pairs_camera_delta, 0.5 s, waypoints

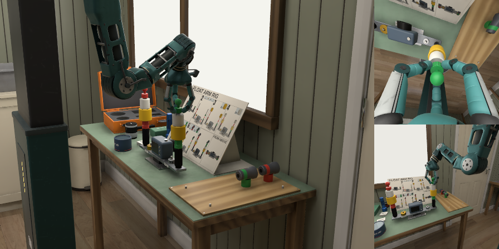R -33 -56 1635, -1 96 26, 26 26 -93, 23, tips 0 -19 151, 18 10 151, -17 10 151. Base. Camera 635, 0 -96 -27

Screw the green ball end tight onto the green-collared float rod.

position x=+0 y=-1 z=+0 rotation rx=+0.3 ry=+43.2 rz=+11.7 grip=-15 thumb thumb_x=+0 thumb_y=+8 thumb_z=-4 index index_x=-13 index_y=-7 index_z=-7 middle middle_x=+13 middle_y=-8 middle_z=-7 | base forward=+0 left=+0 turn_left=+0.0
